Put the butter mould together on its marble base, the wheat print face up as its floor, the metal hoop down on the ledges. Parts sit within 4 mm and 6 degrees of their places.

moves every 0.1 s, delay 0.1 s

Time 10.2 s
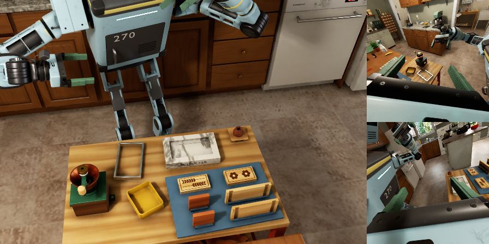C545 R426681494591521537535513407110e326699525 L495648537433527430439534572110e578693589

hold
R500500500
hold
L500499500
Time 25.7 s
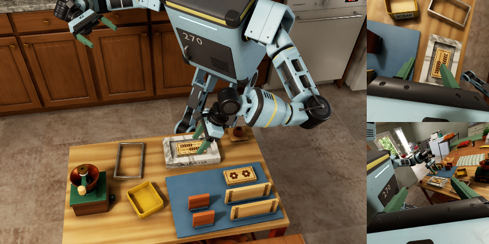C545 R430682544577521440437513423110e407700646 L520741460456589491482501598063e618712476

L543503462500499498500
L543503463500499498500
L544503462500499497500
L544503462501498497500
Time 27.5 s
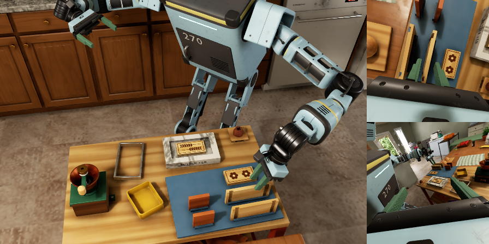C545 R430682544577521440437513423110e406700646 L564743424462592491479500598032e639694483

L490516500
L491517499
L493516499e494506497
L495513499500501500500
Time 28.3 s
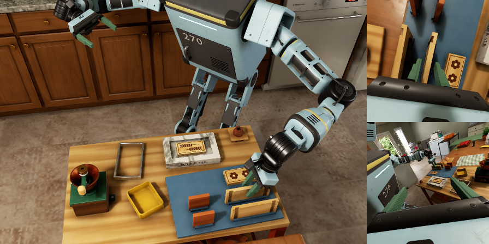C545 R430682544577521440437513423110e406700646 L559753423462592492480500598032e634700481

hold
hold
hold
hold
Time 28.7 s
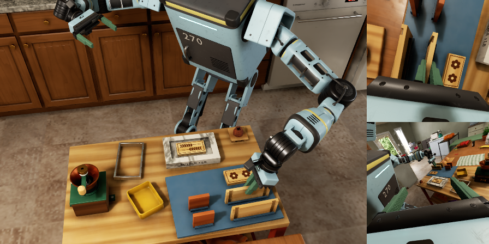C545 R430682544577521440437513423110e406700646 L559753423462592492480500598011e634700481

hold
L500491500
L500481500
L499468501
L496460505
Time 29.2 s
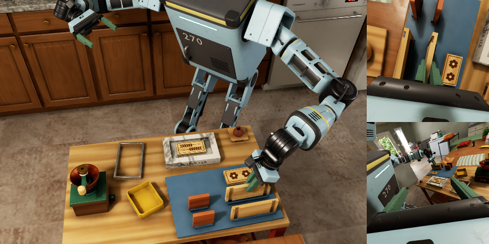C545 R430682544577521440437513423110e406700646 L559748423462592492480500598011e635699481

L490455513
L483457522
L476466531500501499500
L471478537
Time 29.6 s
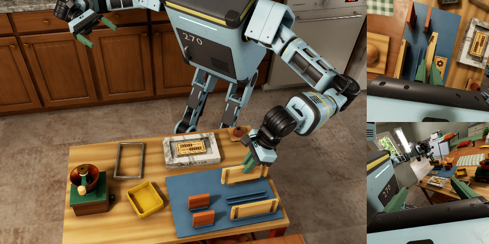C545 R430682544577521440437513423110e406700646 L554729430463592491480501598011e635694480

L467489542501501499500
L466495544
L466498543501501500500
L466499544500502499500
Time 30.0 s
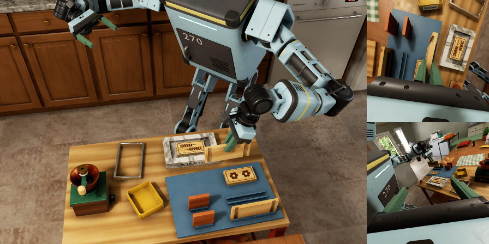C545 R430682544577521440437513423110e406700646 L539725448464593492481500598011e629697476

L466499544
L467500544
L467500544501501500500
L467502544501502499500
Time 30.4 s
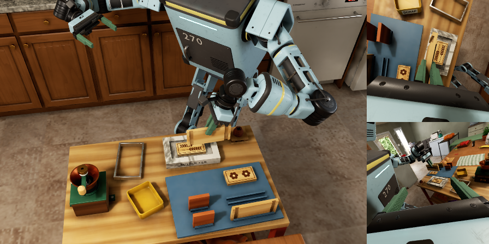C545 R430682544577521440437513423110e406700646 L525725466465593493482501598011e616704472

L468511542
L472522537
L481532525500501500500
L490537514
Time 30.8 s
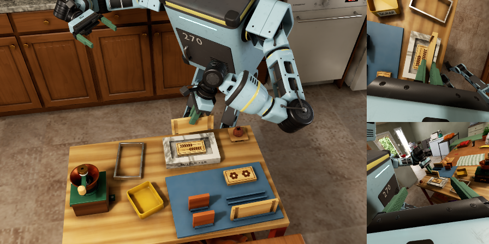C545 R429682544577521440437513423110e406700646 L512732483466594494484500599011e599712469

L497531506
L499521501
L500511500
hold
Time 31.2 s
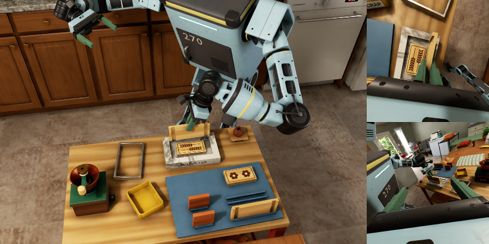C545 R430682544577521440437513423110e406700646 L510744485466594494484500599011e599718473

hold
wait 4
L500503500
L500506500
L500507500500501499500
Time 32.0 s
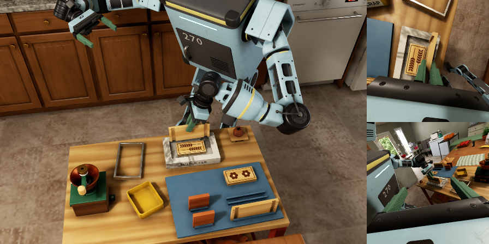C545 R430682544577521440437513423110e406700646 L510745485466594494484500599011e599719473

L500505500
L500503499500500500500
L500502498
L499502498
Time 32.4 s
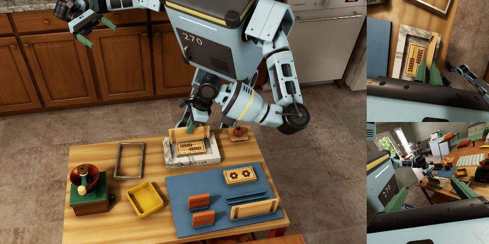C545 R430682544577521440437513423110e406700646 L510747485467594495485500599011e599719474

L498503499
L499504501499500501500
L501505501499500502500
L502506501500500503500
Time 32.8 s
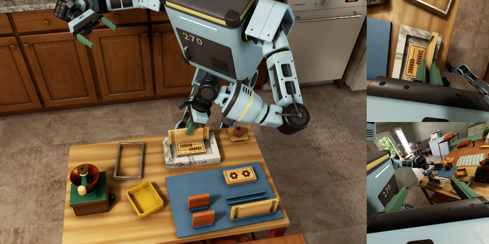C545 R429682544577521440437513423110e406700646 L510749485466594494485501599011e601720475

L502505501500500503500
L502503500500500502500
L501501500
hold
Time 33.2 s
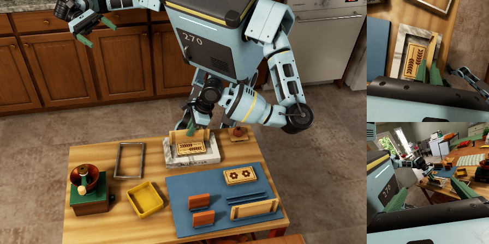C545 R430682544577521440437513423110e406700646 L510750485462592494485500599011e603721476

hold
L499501500500500500513
hold
hold
hold
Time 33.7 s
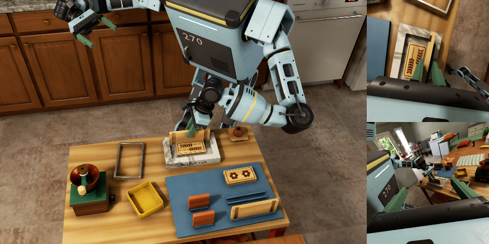C545 R430682544577521440437513423110e406700646 L510750485462592494485500599024e603721476

L500495500
L500485500
L503477494500497500500
L509472482500490500500
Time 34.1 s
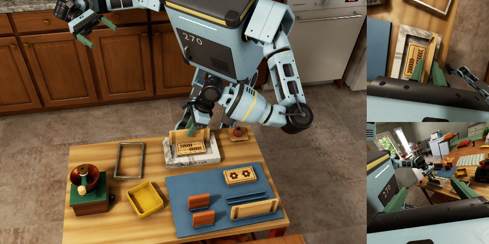C545 R430682544577521440437513423110e406700646 L510748485462592494485500599024e603720475

L514476474500482500500
L515488472500476500500
L514498472500472501500
L514501473500471501500
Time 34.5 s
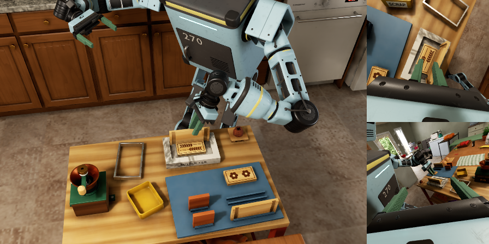C545 R430682544577521440437513423110e406700646 L515739475465592485462500592024e605715473

L514502475500471500508e504498501
L514502475500470500500
L514502475499470500500
L514502476499471500500
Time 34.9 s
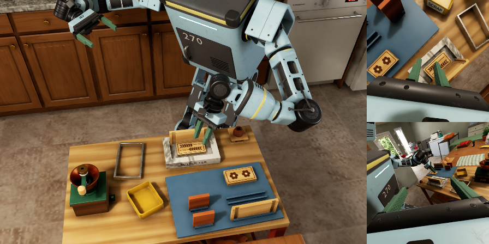C545 R430682544577521440437513423110e407700646 L522739464474592471426500567032e607715474

L513501477499471500500e498491494
L514501477499471500500e500481490
L515501476499470500500e500480490
L515501477500471500500e499480491
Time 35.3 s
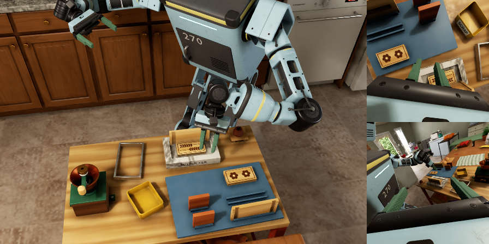C545 R430682544577521440437513423110e406700646 L528740454489592462404500529032e607712472

L515501477500471500500e498482492
L515501478499471500500e497482492
L516502478499470500500e496482492
L516501478499470500500e495483493
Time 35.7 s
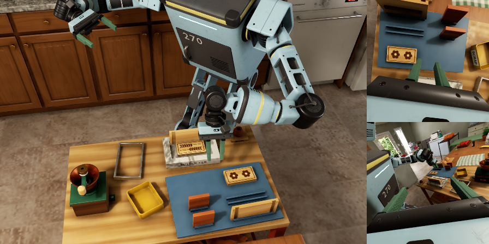C545 R430682544577521440437513423110e407700646 L535741444508591460402500480032e606702467

L515501478500471500500e494485494
L514501479500471500500e493486494
L514501479499471500500e492486494
L514501480499471499500e492483494
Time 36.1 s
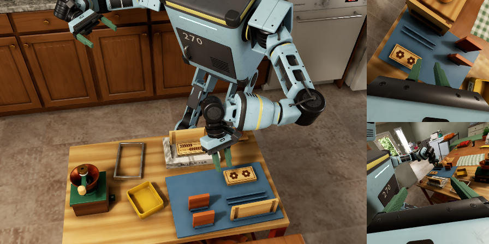C545 R430682544577521440437513423110e406700646 L541741435523591466417500444032e604697465

L515501480499471499500e491483495
L514501480499471500500e491485496
L514501480499471500500e490491497
L513501481500471500500e488498497
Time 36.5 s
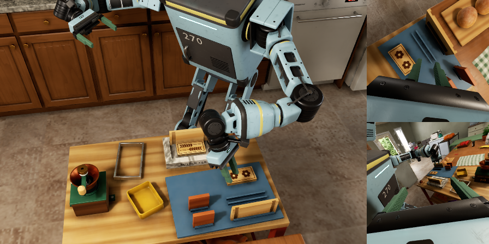C545 R430682544577521440437513423110e407700646 L548742427536591478448500414032e600690463

L513501481500471500500e487501498
L513501481499471500500
L514501479499472499500
L516502474500473499500
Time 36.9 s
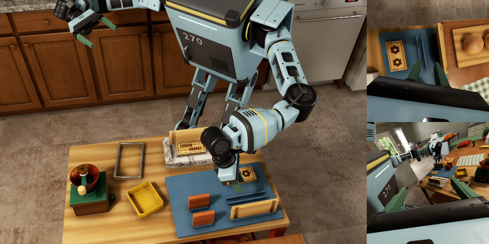C545 R430682544577521440437513423110e407700646 L553742419542591496490500401032e595690462

L515501473500479500500
L513502478499489500500
L509501485499496500500
hold
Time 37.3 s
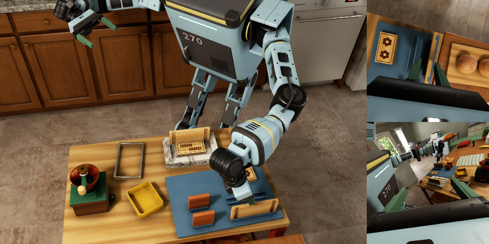C545 R429682544577521440437513423110e407700646 L560743408542590509521501402032e587689461

hold
hold
hold
hold
hold
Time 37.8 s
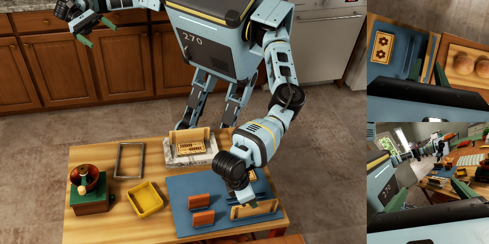C545 R430682544577521440437513423110e407700646 L561743407542590509521500402032e586689461

hold
L501507501
L503514502501500499500
L506518503
L508519503
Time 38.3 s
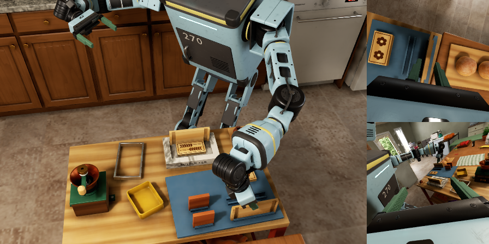C545 R430682544577521440437513423110e407700646 L561747407542590510521501402032e586690461

L508517502
L506514501
L503508501
hold
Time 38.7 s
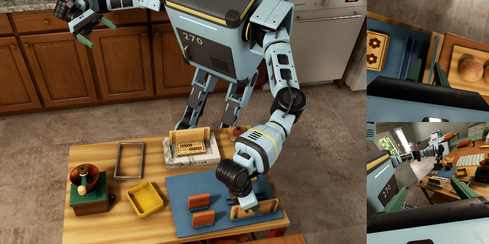C545 R430682544577521440437513423110e407700646 L565754408542590510522501402032e588694462

hold
L500500500500500500468
hold
hold
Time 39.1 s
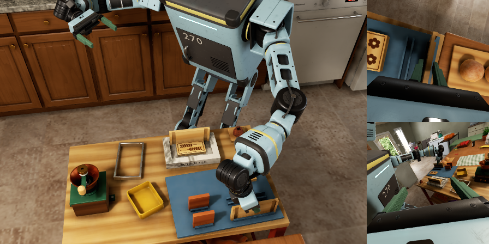C545 R430682544577521440437513423110e407700646 L565754408542590510522501402017e588694462

hold
hold
hold
L500491500
L500481500500501500500
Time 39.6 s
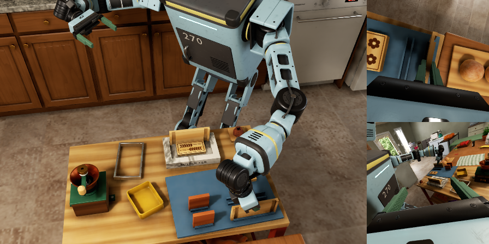C545 R430682544577521440437513423110e407700646 L565754408542590510521501402011e588694462

L499469501500506501500
L497462503501513500500
L495464504501521500500
L493470506500526500500e518482499
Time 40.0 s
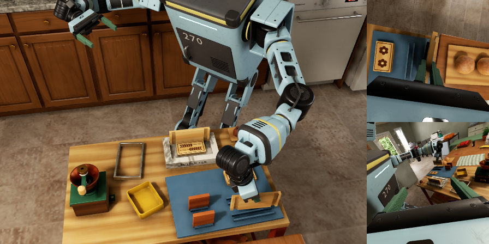C545 R430682544577521440437513423110e407700646 L564740409543590504508501400011e593689462

L491475508500528500500e519481500
L489479511501527500500e517486502
L488484513501527500500e515491502
L486487514500528501500
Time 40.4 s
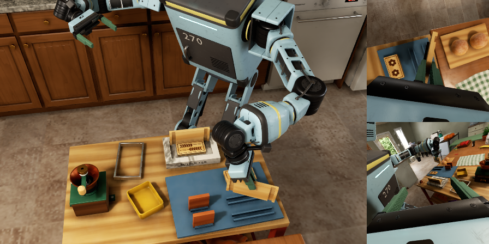C545 R430682544577521440437513423110e406700646 L559730413541590487467501406011e600682462

L485491516501528500500
L483491517501527500500
L482495518501528500500
L483498518501528500500
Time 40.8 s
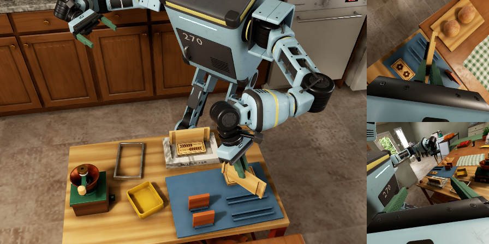C545 R430682544577521440437513423110e406700646 L552726421530591470427501432011e607680463

L483499519501528501500
L482500520501527501500
L482500520500527500500
L482500520500528500500e506497502
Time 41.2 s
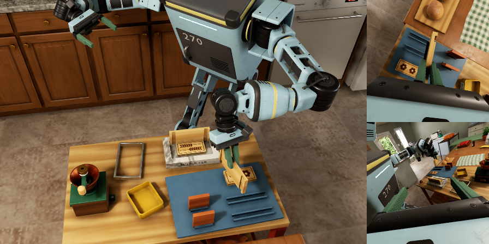C545 R430682544577521440437513423110e406700646 L545725428516591462407501462011e610680464

L482500520501528500500e506496502
L482500520501528500500
L481500521501528500500
L482500522501528500500
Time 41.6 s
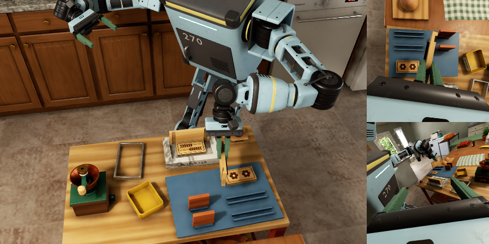C545 R430682544577521440437513423110e406700646 L537725437499591459400501504011e613679465

L482500522501528500500
L482500522501528500500
L482500522500528500500
L482500522500528500500
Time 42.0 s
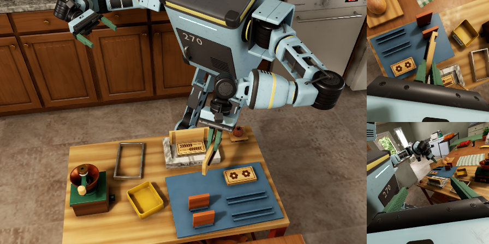C545 R430682544577521440437513423110e406700646 L529725446483592463410501544011e614680466

L482501523501528500500
L483501523501528500500
L483503523500528500500
L484507522500528500500
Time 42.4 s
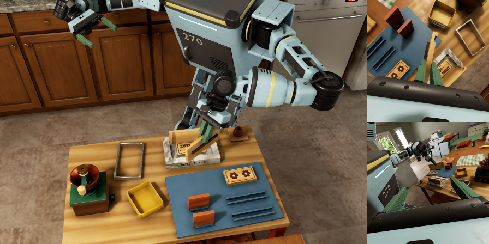C545 R430682544577521440437513423110e406700646 L521726456469592474436501577011e614680466

L485513521501528499500
L487518520501527499500
L490528517500523500500
L493535512500518500500e497510500
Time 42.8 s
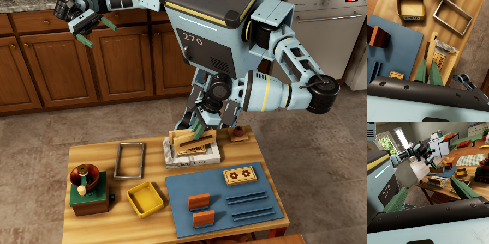C545 R430682544577521440437513423110e406700646 L515732464462592489472500596011e612683465

L497531506500510500500e498509501
L499520501
L500511500
L500504500500500500500
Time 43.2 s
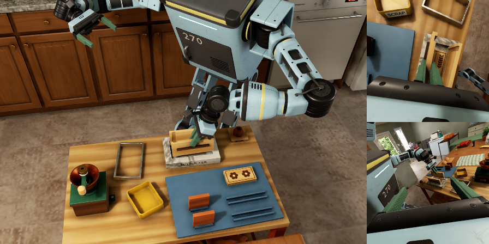C545 R430682544577521440437513423110e407700646 L513744467461592493484500599011e611688465

hold
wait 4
L500502501
L500505502500500501500
L501505502
